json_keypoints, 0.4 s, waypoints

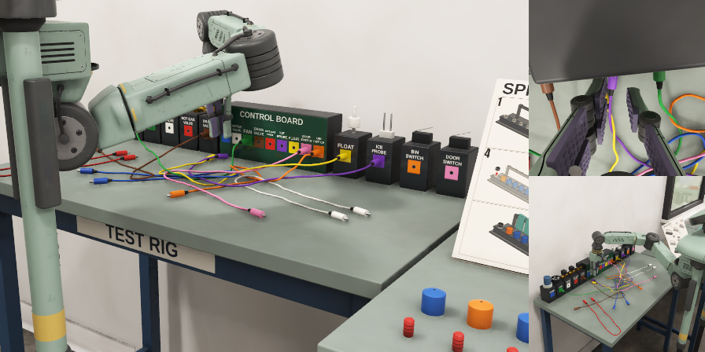R 767 183 77, 10 1 -100, 2 -100 -1, 20. Base. Camera -339 -953 394, 72 65 -26, 67 -74 1
{"arm": {"points": [755.1, 182.3, 196.4, 766.6, 203.6, 77.2, 767.3, 163.1, 76.9]}, "base": [0.0, 0.0, 0.000]}

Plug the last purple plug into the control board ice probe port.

{"arm": {"points": [756.0, 182.3, 190.4, 769.3, 204.0, 71.4, 769.8, 163.5, 70.9]}, "base": [0.2, 0.1, 0.000]}
